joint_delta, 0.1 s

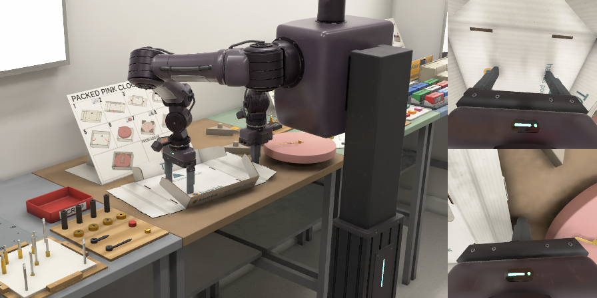R joints 91 30 -123 95 -58 -2 -24, 459 -151 16, 0 0 -100, -4 -100 0, 0. L joints 86 33 -116 91 -62 -4 55, 474 164 15, 0 1 -100, 100 -4 0, 100. Torso joints 819. Base. Camera -1012 1343 802, 69 -64 -33, -67 -74 1

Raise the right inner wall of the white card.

R492478508488497499512500 L488496496494513496498500 T499 B500500500
